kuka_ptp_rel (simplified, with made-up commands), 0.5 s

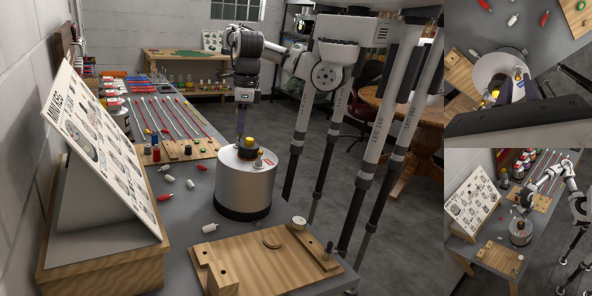R joints 72 100 -79 132 105 -91 100, 588 -29 222, 1 0 -100, -64 -77 0, 23. Torso joints 657. Base. Camera 1103 533 518, -57 -70 -43, -80 60 7

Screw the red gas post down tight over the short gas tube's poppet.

PTP_REL {A1 3.98, A2 -2.85, A3 0.90, A4 -4.53, A5 -1.90, A6 -3.26, A7 -25.55}
GRIP(43.9)
